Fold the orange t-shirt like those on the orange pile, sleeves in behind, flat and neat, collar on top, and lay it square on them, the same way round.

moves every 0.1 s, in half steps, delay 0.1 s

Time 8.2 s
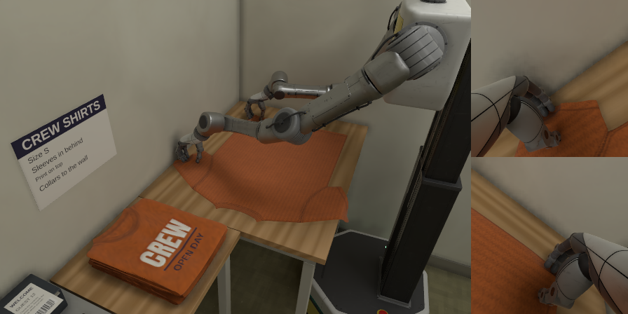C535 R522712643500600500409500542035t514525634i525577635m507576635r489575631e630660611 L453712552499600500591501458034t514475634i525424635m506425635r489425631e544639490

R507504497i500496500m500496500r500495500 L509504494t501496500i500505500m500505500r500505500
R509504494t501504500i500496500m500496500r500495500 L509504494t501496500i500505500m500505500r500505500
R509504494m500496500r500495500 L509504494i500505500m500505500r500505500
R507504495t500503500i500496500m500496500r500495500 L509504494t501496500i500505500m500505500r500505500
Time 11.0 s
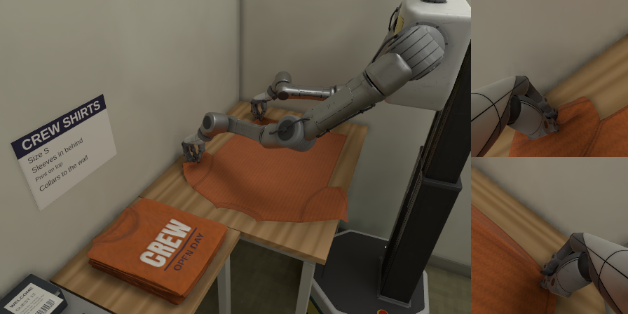C535 R526712642500600500409500542000t517540635i526554636m508555636r489551632e634662610 L456712551500600500590500457000t517460635i526447635m507447636r489448632e546643485

R502502499t506545475m498484492 L503498497t507454474
R502498499t506545475 L504490494t507454474
R504492499t506545475 L505478496t507454474
R505486496t506545475 L509466494t507454474
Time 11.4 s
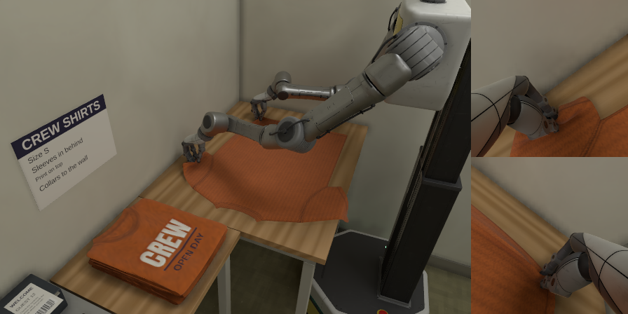C535 R526711642500600500409500542000t517541635i526554636m504551635r489551632e634662610 L457710550500600500591500458000t517460635i526447635m507447636r489448632e546643483

R506482498t506545475m501488493 L512460493t507454474
R507480497t506545475 L514462492t507454474
R507482497t506545475 L517464493t507454474
R505484496t506545475 L518468491t507454474
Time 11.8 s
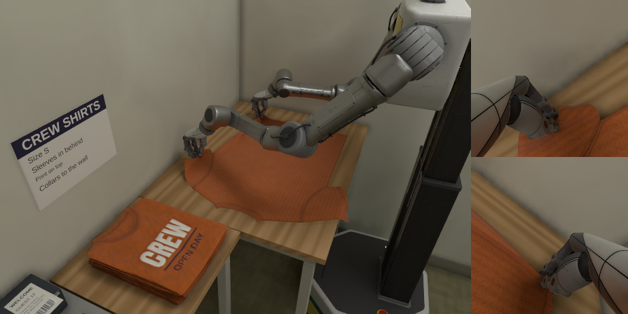C535 R527708641500600500409500542000t517541635i526555636m506552635r489551632e636662610 L459702549500600500591500458000t517460635i526447635m507447636r489448632e547645478

R507484495t506545475 L520468490t507454474
R509484496t506545475 L523468489t507454474
R511486496t506545475 L529470486t507454474
R510488494t506545475 L531470486t507454474
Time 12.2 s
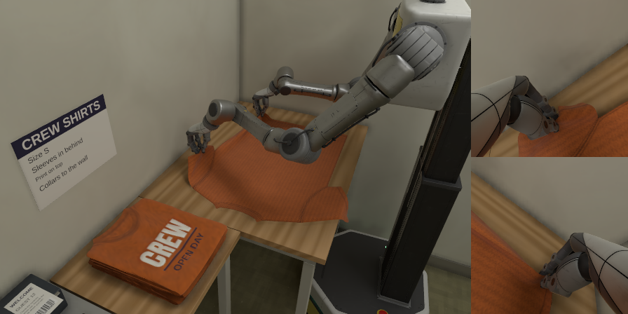C535 R529705641500600500409500542000t517541635i526555636m506552635r489551632e637662610 L464696547500600500591500458000t517460635i526447635m507447636r489448632e549648473

R509488494t506545475 L526478485t507454474
R507492497501498497500t506545475 L519484488t507454474
R506496498t506545475 L512492493t507454474
R501498497500500500500t506545475 Lt507454474
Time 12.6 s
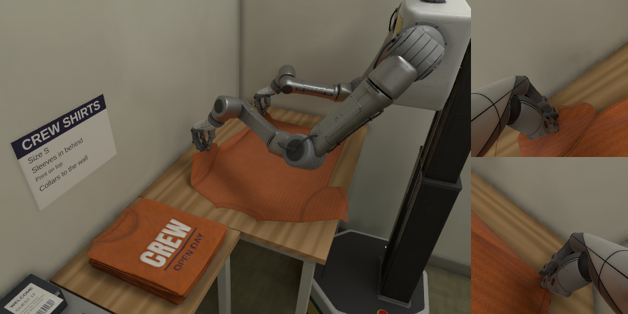C535 R530703640501600500409501542000t517541635i526555636m506552635r489551632e638662610 L468692545500600500591500458000t517460635i526447635m507447636r489448632e551650470

Rt506545475 Lt507454474
Rt506545475 Lt507454474
Rt506545475 Lt507454474
Rt506545475 Lt507454474
Rt506545475 Lt507454474
Rt506545475 Lt507454474
Rt506545475 Lt507454474
R502496499t506545475e491504488 Lt507454474
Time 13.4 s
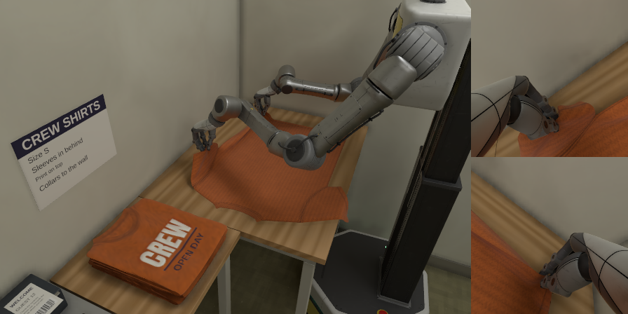C535 R530704640501600500409500542000t517541635i526555636m506552635r489551632e638662610 L468692545500600500591500458000t517460635i526447635m507447636r489448632e551650470

Rt506545475e487506477 Lt507454474
Rt506545475 Lt507454474
Rt506545475 Lt507454474
R502500499t506545475 Lt507454474
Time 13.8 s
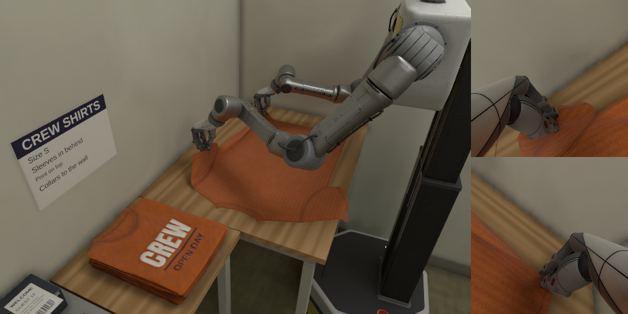C535 R530703640500600500409500542000t517541635i526555636m506552635r489551632e637663607 L468692545500600500591500458000t517460635i526447635m507447636r489448632e551650470

Rt506545475 Lt507454474
Rt506545475 Lt507454474
Rt506545475 Lt507454474
R502496499t506545475 L504496499t507454474
R504492499t506545475 L507488497t507454474
R507486497t506545475 L515478494t507454474
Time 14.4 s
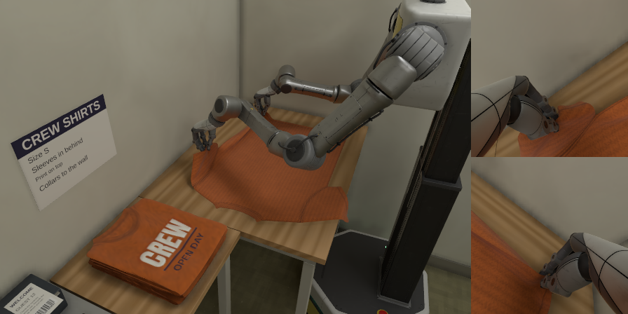C535 R530703640501600500409501542000t517541635i526555636m506552635r489551632e637663607 L468692545500600500591500458000t517460635i526447635m507447636r489448632e551650470

R509480496t506545475 L523466489t507454474
R511476496t506545475 L531460486t507454474
R513474495t506545475 L535460484502498499500t507454474
R516478496t506545475 L536462482t507454474e507506476
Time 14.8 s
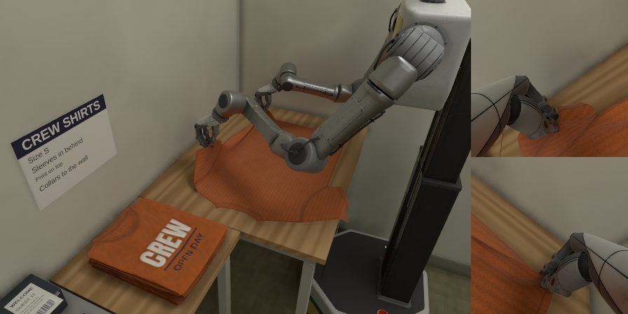C535 R532699639500600500409500542000t517541635i526555636m506552635r489551632e639664608 L474685543500600500591500458000t517460635i526447635m507447636r489448632e554652466

R516482496t506545475 L539468480500500500500t507454474
R515486494t506545475 L542478481t507454474
R517490493t506545475 L542488481t507454474
R519494493t506545475 L542496481t507454474
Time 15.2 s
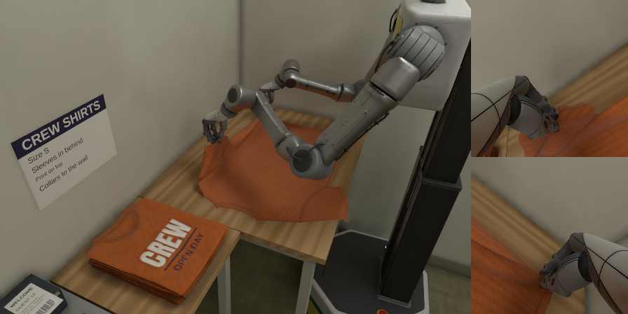C535 R535696638500600500409500542000t517541635i526555636m506552635r489551632e641664607 L482679539499600501591501458000t517460635i526447635m507447636r489448632e558654460

R519498493t506545475 L544498480t507454474
R519498493t506545475 L546500480t507454474
R520500492t506545475 L547504477t507454474
R522500491t506545475 L547504477t507454474
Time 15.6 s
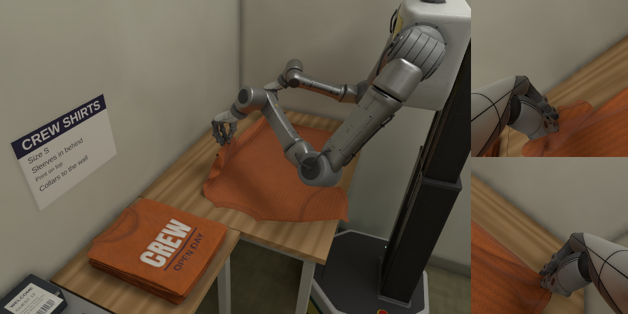C535 R538696637500600500409500542000t517541635i526555636m506552635r489551632e645665606 L491679535499600501591501458000t517460635i526447635m507447636r489448632e564658455

R520500490t506545475 L546506480t507454474
R517500493t506545475 L540508482t507454474
R513502495t506545475 L529508486t507454474
R509502496t506545475 L519506493t507454474
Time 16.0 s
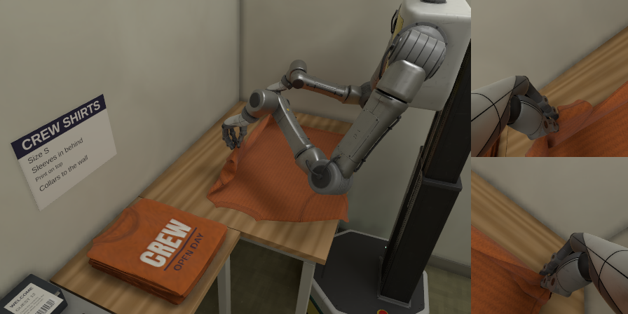C535 R542696636500600500409500542000t517541635i526555636m506552635r489551632e648666605 L499681531500600501591501458000t517460635i526447635m507447636r489448632e570661451

R506500498t506545475 L509502496t507454474
Rt506545475 Lt507454474
Rt506545475 Lt507454474
Rt506545475 Lt507454474
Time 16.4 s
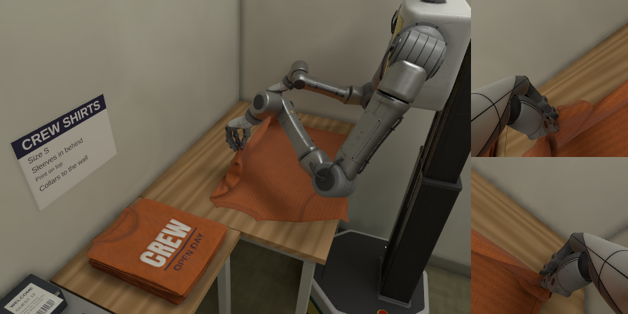C535 R543697635501600500409500542000t517541635i526555636m506552635r489551632e648666605 L501682530500600501591500458000t517460635i526447635m507447636r489448632e571661451

Rt506545475 Lt507454474
Rt506545475 Lt507454474
Rt506545475 Lt507454474
Rt506545475 Lt507454474
Rt506545475 Lt507454474
R502498499501500502500t506545475 Lt507454474
R504498499501500504500t506545475 L506500498501500504500t507454474
R505498496502500506500t506545475 L510500494503500507500t507454474
R509500494504500509500t506545475 L516502492505500513500t507454474
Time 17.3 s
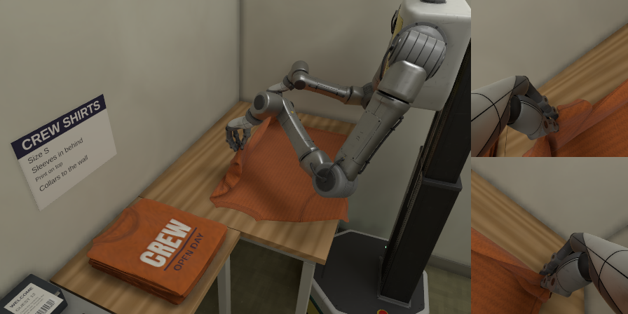C535 R543696635498600501409498542000t517541635i526555636m506552635r489551632e650666604 L502682530497600502591503458000t517460635i526447635m507447636r489448632e573661450

R511502496505500513500t506545475 L521506487507500517500t507454474
R511502496506500515500t506545475 L523506487509500518500t507454474e541510469
R513502495508500514500t506545475 L523506487509500518500t507454474
R511502496508500516500t506545475 L522506489509500518500t507454474
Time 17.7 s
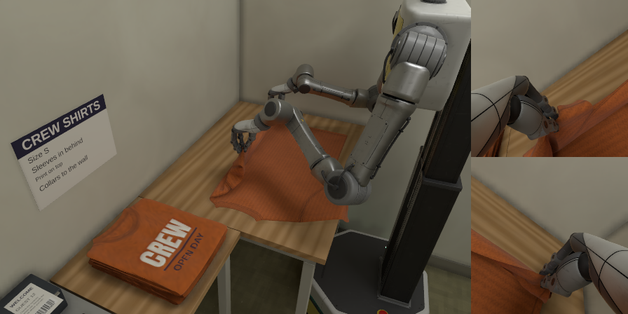C535 R544697635490599504410489542000t517541635i526555636m506552635r489551632e655667601 L505683528487599506590515459000t517460635i526447635m507447636r489448632e579663445

R511504496507500517500t506545475 L523508489507500519500t507454474
R511502496506500515500t506545475 L523508489508500520500t507454474
R511502496506500515500t506545475 L522508489510500520500t507454474
R510502494506500515500t506545475 L521508487509500518500t507454474
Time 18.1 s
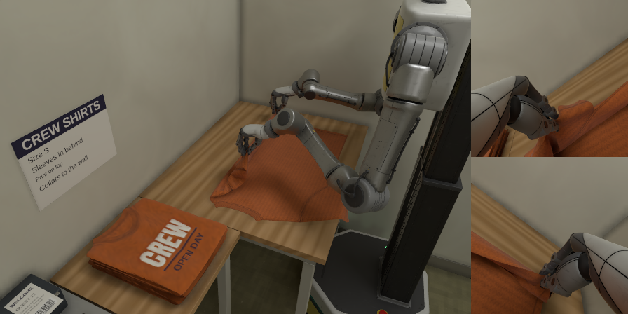C535 R546698634478597510412475541000t517541635i526555636m507552635r489551632e663669595 L509685526471595513586532460000t517460635i526447635m507447636r489448632e594666439

R511502496508500514500t506545475 L521508487507500519500t507454474
R509502496507500512500t506545475 L518506491506500515500t507454474
R507502497504500509500t506545475e519498494 L514504492504500511500t507454474
R504500499502500506500t506545475e513496506 Lt507454474
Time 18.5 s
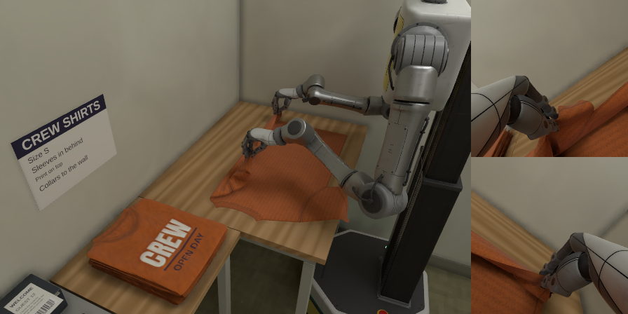C535 R548698633469594514415466540000t517541635i526555636m507552635r489551632e667669591 L512686524461591517582542462000t517460635i526447636m507447636r489448632e604667437

Rt506545475e504498505 L504502499t507454474
R502500499t506545475 Lt507454474
Rt506545475 Lt507454474
Rt506545475 Lt507454474
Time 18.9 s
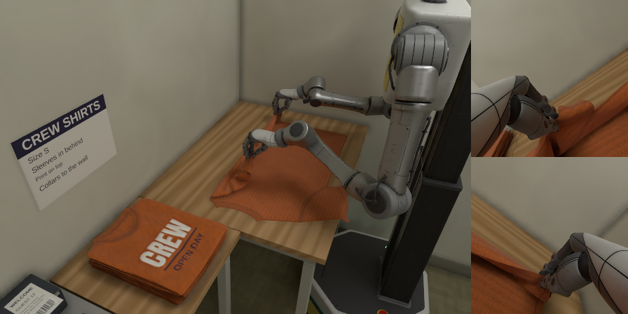C535 R548698633468594514415465539000t517541635i526555636m507552635r489551632e668669591 L512686524461590517582543462000t517460635i526447636m507447636r489448632e605667436

Rt506545475 Lt507454474
Rt506545475 Lt507454474
Rt506545475 Lt507454474
Rt506545475 Lt507454474
Rt506545475 Lt507454474
Rt506545475 L502498499501500502500t507454474
R504498499501500502500t506545475 L504498499503500503500t507454474
R507500497502500506500t506545475 L509500494505500507500t507454474
R511502496504500509500t506545475 L513502490504500511500t507454474
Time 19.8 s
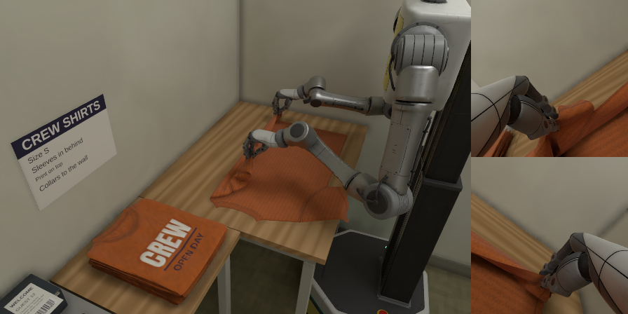C535 R548698633467593515415464539000t517541635i526555636m507552635r489551632e669669590 L513686524459589519581545463000t517460635i526447636m507447636r489448632e607667436

R515502494508500514500t506545475e523500478 L518506486507500517500t507454474
R519504493509500518500t506545475e530498477 L522510485510500520500t507454474
R520506492509500518500t506545475e528500467 L526512483510500520500t507454474
R519508494507500519500t506545475e518502452 L526512483511500522500t507454474e582500523
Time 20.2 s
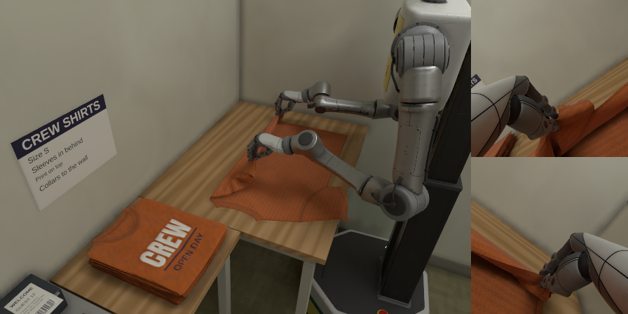C535 R551699632457588520420452537000t517541635i526555636m507552635r489551632e675669585 L517688521448582524575557466000t517460635i526447636m507446636r489448632e622667438

R517508495507500519500t506545475e509502442 L524512484511500522500t507454474e585498535
R517508493509500518500t506545475e505500442 L523520487507500517500t507454474e538492493
R517508493509500516500t506545475 L525522488506500515500t507454474i492525486e465482423
R514510492508500514500t506545475 L522520485508502516500t507454474e434476399
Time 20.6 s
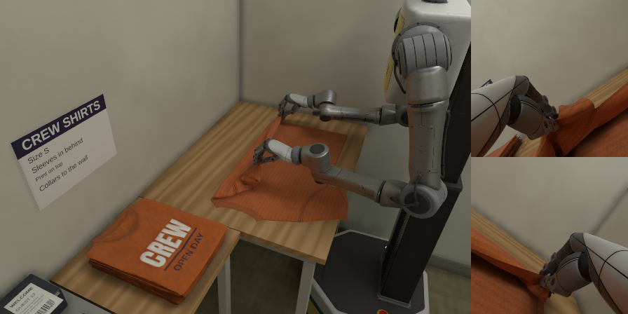C535 R554701631446580525427441533000t517541635i526555636m507552635r489551632e677669573 L521691519438573527567568470000t517460635i526446636m507446636r489448632e628665434

R514510492506500515500t506545475 L520518481511502517500t507454474
R517512493506500515500t506545475 L519520484509502516500t507455475
R516510498506500515500t506545475 L521518487508502514500t507455475i492526486
R514508499507500512500t506545475 L519514493506502510500t507455475
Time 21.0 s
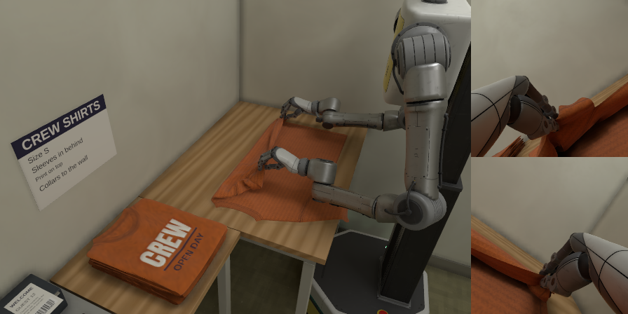C535 R556703630439574528433433531000t517541635i526555636m507552636r489551632e676669566 L525695516431565532559576473000t517460635i526446636m507446637r489448632e621662423

R510506498506502509500t506545475 L515510494504500509500t507455475
R506504498502502506500t506545475 L509506496502500506500t507455475
Rt506545475 Lt507455475
Rt506545475 Lt507455475
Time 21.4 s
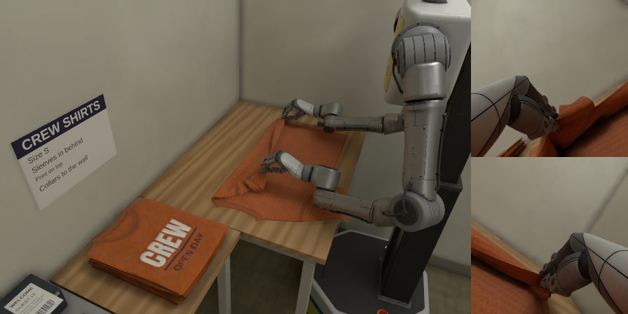C535 R557704630435570530437428529000t517541635i526555636m507552636r489551632e674668560 L527697515427560534554580475000t517460635i526446636m507446637r489448632e617660419

Rt506545475 Lt507455475
R503498501t506545475 Lt507455475
Rt506545475 Lt507455475
R503498501t506545475 Lt507455475
R503498503t506545475 Lt507455475
Rt506545475 Lt507455475
Rt506545475 Lt507455475
